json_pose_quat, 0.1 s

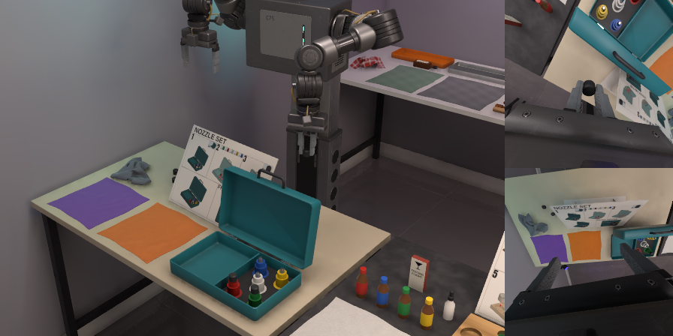R 514 -85 553, 0 0 -100, 0 100 0, 110. L 553 338 375, 0 0 -100, 25 -97 0, 22. Base. Camera 2056 1168 1230, -73 -50 -47, -56 83 -2
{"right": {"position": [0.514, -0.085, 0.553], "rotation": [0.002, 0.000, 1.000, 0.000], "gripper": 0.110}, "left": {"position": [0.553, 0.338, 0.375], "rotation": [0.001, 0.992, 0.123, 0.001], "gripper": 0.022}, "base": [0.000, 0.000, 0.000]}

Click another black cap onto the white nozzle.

{"right": {"position": [0.520, -0.085, 0.551], "rotation": [0.000, 0.000, 1.000, 0.000]}, "left": {"position": [0.559, 0.338, 0.372], "rotation": [0.001, 0.992, 0.124, -0.001], "gripper": 0.000}, "base": [0.033, 0.000, -0.004]}
